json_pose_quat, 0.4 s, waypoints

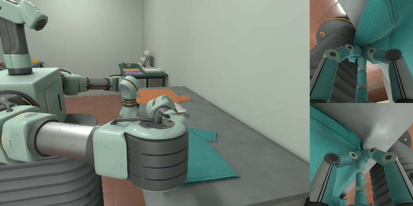R 436 -144 37, 0 0 -100, -100 1 0, 0, tips 0 -5 142, 7 2 143, -8 1 143. L 368 146 42, 0 0 -100, 100 -1 0, 1, tips 0 10 143, 8 -3 142, -8 -3 142. Base. Camera 293 -645 473, 22 92 -32, 97 -23 2
{"right": {"position": [0.436, -0.144, 0.037], "rotation": [0.001, 0.705, -0.709, -0.002], "gripper": 0.000, "thumb": [0.000, -0.005, 0.142], "index": [0.007, 0.002, 0.143], "middle": [-0.008, 0.001, 0.143]}, "left": {"position": [0.368, 0.146, 0.042], "rotation": [0.001, -0.710, -0.705, 0.001], "gripper": 0.001, "thumb": [0.000, 0.010, 0.143], "index": [0.008, -0.003, 0.142], "middle": [-0.008, -0.003, 0.142]}, "base": [0.000, 0.000, 0.000]}

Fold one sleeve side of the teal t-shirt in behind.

{"right": {"position": [0.436, -0.144, 0.040], "rotation": [0.003, 0.705, -0.709, -0.007], "gripper": 0.017, "thumb": [0.000, 0.010, 0.132], "index": [-0.018, -0.010, 0.124], "middle": [0.017, -0.010, 0.124]}, "left": {"position": [0.370, 0.146, 0.049], "rotation": [0.002, -0.710, -0.705, 0.002], "gripper": 0.011, "thumb": [0.000, -0.007, 0.133], "index": [-0.015, 0.009, 0.125], "middle": [0.015, 0.008, 0.125]}}
